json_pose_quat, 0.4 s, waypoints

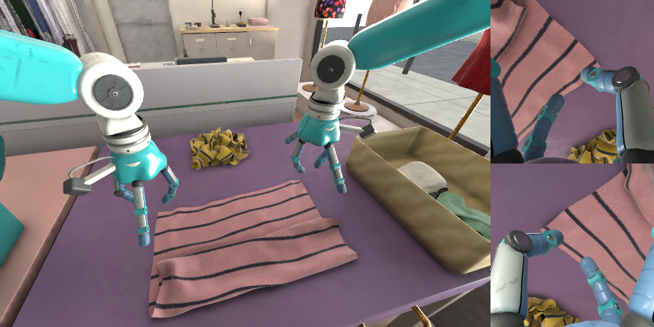R 487 -263 895, -1 1 -100, -13 99 1, 28, tips 0 -21 123, 96 0 108, 0 20 123, -96 0 108. L 469 75 896, 1 0 -100, 4 100 0, 28, tips 0 20 123, 94 0 111, 0 -21 123, -96 0 109. Base. Head -15 38. Camera 159 -22 1197, 76 -20 -62, -26 -97 0
{"right": {"position": [0.487, -0.263, 0.895], "rotation": [0.007, 0.067, -0.998, -0.004], "gripper": 0.028, "thumb": [0.000, -0.021, 0.123], "index": [0.096, 0.000, 0.108], "middle": [0.000, 0.020, 0.123], "ring": [-0.096, 0.000, 0.108]}, "left": {"position": [0.469, 0.075, 0.896], "rotation": [0.004, 0.020, 1.000, 0.002], "gripper": 0.028, "thumb": [0.000, 0.020, 0.123], "index": [0.094, 0.000, 0.111], "middle": [0.000, -0.021, 0.123], "ring": [-0.096, 0.000, 0.109]}, "base": [0.000, 0.000, 0.000], "head": [-0.262, 0.662]}

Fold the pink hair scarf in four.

{"right": {"position": [0.513, -0.260, 0.867], "rotation": [0.007, 0.253, -0.967, -0.003], "index": [0.097, 0.000, 0.109], "ring": [-0.097, 0.000, 0.108]}, "left": {"position": [0.496, 0.077, 0.867], "rotation": [0.002, 0.232, 0.973, 0.005], "thumb": [0.000, 0.021, 0.123], "index": [0.098, 0.000, 0.107], "ring": [-0.097, 0.000, 0.109]}}
